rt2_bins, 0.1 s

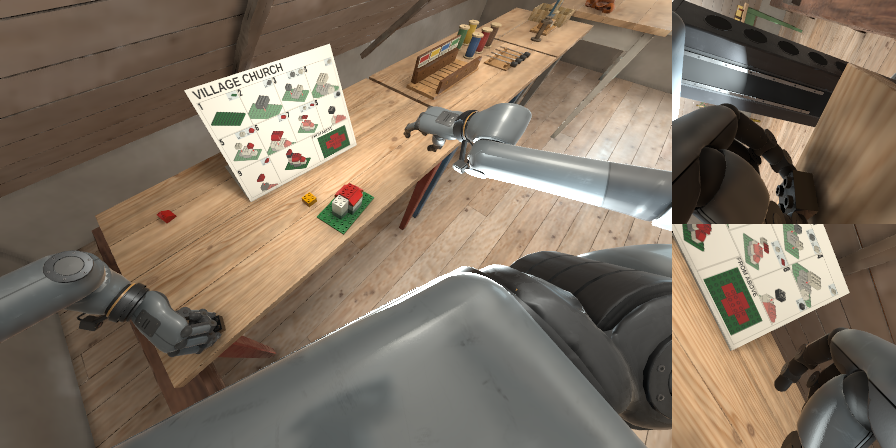R 499 -478 129, 46 -27 -85, 83 47 31, 36, tips 17 10 123, 27 82 125, 6 43 75, -13 41 66. L 289 173 22, 2 -54 -84, 96 25 -14, 14, tips 15 -24 123, 25 -65 125, 6 -43 73, -13 -41 65. Camera 113 -30 533, 49 -23 -84, -43 -90 0

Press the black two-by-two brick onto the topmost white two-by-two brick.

0 128 128 128 128 128 128 159 128 128 128 128 128 128 128 128 128 128 128 128 128 128 128 128 128 128 255 129 127 128 128 130 128 128 128 127 128 128 127
